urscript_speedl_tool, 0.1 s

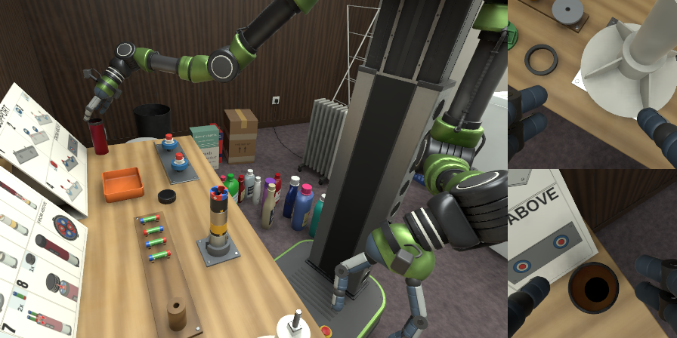R -534 413 973, -55 83 3, 5 0 100, 66, tips 0 -42 146, 12 41 147, -12 41 147. L 202 403 247, -33 85 -41, -78 0 62, 69, tips 0 44 146, 12 -43 147, -12 -43 147. Base. Camera 573, 4 52 85, 100 -8 0

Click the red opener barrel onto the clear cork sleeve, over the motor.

speedl(in_tool([-0.018, -0.005, 0.031, 0.00, 0.00, 0.00]), a=5) # right
rq_move(124) # right
set_thumb([0.000, 0.000, 0.000]) # right
set_index([0.000, -0.014, 0.000]) # right
set_middle([0.000, -0.014, 0.000]) # right
speedl(in_tool([0.000, 0.000, 0.000, 0.00, 0.00, 0.00]), a=5) # left
rq_move(114) # left
set_thumb([0.000, 0.000, 0.000]) # left
set_index([0.000, 0.000, 0.000]) # left
set_middle([0.000, 0.000, 0.000]) # left
set_base([0.000, 0.000, 0.00])
